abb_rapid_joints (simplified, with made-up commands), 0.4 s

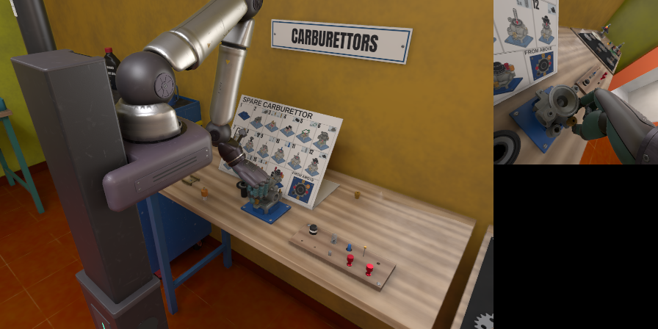R joints -4 68 7 126 69 -47 18, 342 -55 66, 0 0 -100, 26 -97 0, 0, tips 5 37 124, 27 54 125, 7 45 69, -10 42 61, -22 41 54. Torso joints 913. Base. Camera -316 -592 657, 66 58 -48, 65 -76 -2
MoveAbsJ [-3.9,67.7,6.9,126.2,69.0,-46.8,17.8], v10, fine, tool0;
g_MoveTo 0.0;
Set_thumb [5.1,36.7,124.3];
Set_index [26.6,53.8,125.3];
Set_middle [6.6,44.6,68.6];
Set_ring [-10.2,41.8,60.8];
Set_little [-21.9,41.0,54.4];
Set_torso [913.0];
Set_base [0.0,0.0,0.0];

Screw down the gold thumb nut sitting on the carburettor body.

MoveAbsJ [-4.0,67.7,7.0,126.2,69.2,-46.8,17.6], v10, fine, tool0;
Set_thumb [16.8,43.2,122.3];
Set_index [20.7,45.5,121.8];
Set_middle [6.6,44.7,68.8];
Set_ring [-10.2,41.8,61.2];
Set_little [-21.3,41.1,55.1];
